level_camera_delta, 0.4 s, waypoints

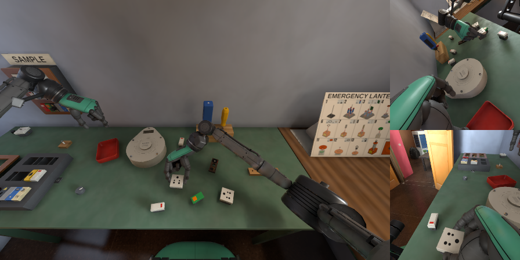R -69 465 216, -4 81 -59, -99 3 10, 26, tips 15 17 124, 15 70 125, 7 45 62, -10 42 56, -22 41 51. L -411 362 400, 1 100 -1, -100 1 -9, 43, tips 15 -7 125, 15 -87 126, 6 -44 74, -10 -40 66, -22 -39 59. Base. Head 0 38. Camera 537, 0 70 72, 100 0 0

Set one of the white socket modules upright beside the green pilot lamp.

R500527500495500500485t502523495i503479494m500500500r500500500l501500501 L500500500500500500499t500500500i500500500m500500500r500500500l500500500 B500500500
